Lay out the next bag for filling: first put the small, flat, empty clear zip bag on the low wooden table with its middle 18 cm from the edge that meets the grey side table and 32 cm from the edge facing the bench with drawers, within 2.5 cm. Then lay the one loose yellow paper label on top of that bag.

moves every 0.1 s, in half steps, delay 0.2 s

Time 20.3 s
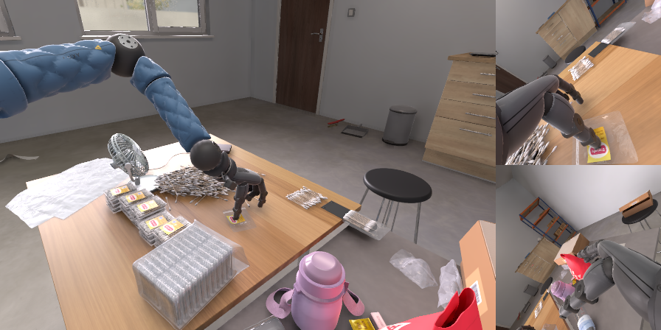C527 R485562264536516592591514462096t517487622i529606624m506607625r482607621e392597193 L504612409508599506421510440047t524511623i526428625m506466587r488469578e428515420

hold
L498486501
L497472499
L495454498501498493500
L491444496503496487500
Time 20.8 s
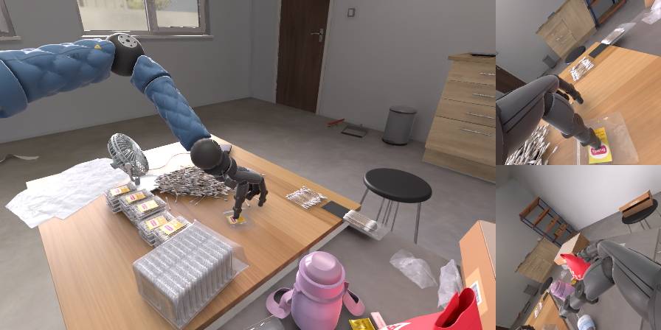C527 R485562264536516592591514462096t517487622i529606624m506607625r482607621e392597193 L504609409508599506421510440047t524511623i526428625m506466587r488469578e427514421

L487434493504496480500e456506524
L485424492505496475500e447518529
L485420492504494471500
L484420490504494471500
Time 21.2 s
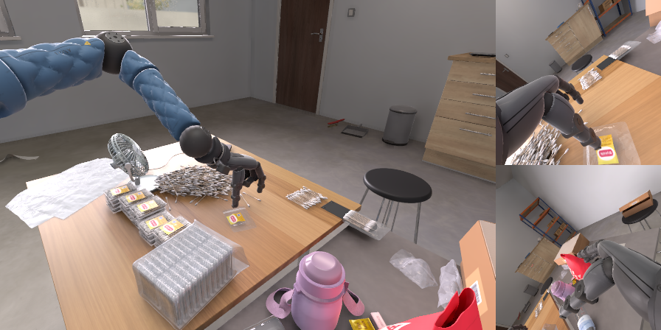C527 R485562264536516592592514462096t517487622i529606624m506607625r482607621e392597193 L502595408522597509425523438047t524511623i526428625m506466587r488469578e416515427

L484422490504494473500
L485428492504494473500
L491454496503496483500
hold
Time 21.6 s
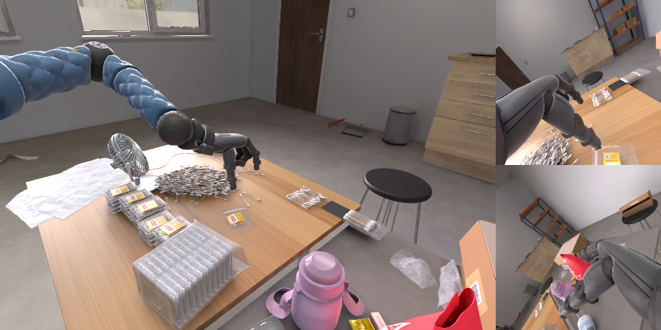C527 R485562264536516592591514462096t517487622i529606624m506607625r482607621e392597193 L500579406541590513434539436047t524511623i526428625m506466587r488469578e404521431

L499496498
hold
hold
hold
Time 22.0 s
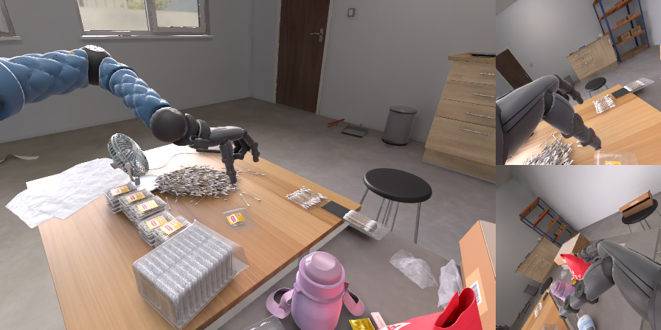C527 R485562264536516592591514462096t517487622i529606624m506607625r482607621e392597193 L500577406543589514436541435047t524511623i526428625m506466587r488469578e404522431

hold
hold
hold
hold
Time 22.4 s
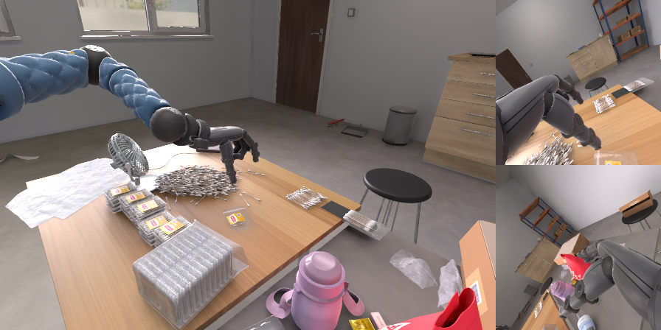C527 R485562264536516592591514462096t517487622i529606624m506607625r482607621e392597193 L500577406543589513436541435047t524511623i526428625m506466587r488469578e404522431

L497496499
hold
hold
hold
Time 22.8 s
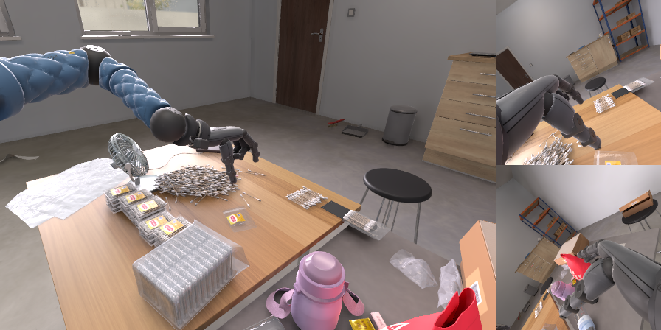C527 R485562264536516592591514462096t517487622i529606624m506607625r482607621e392597193 L500577406543589513436541435047t524511623i526428625m506466587r488469578e404522431

done
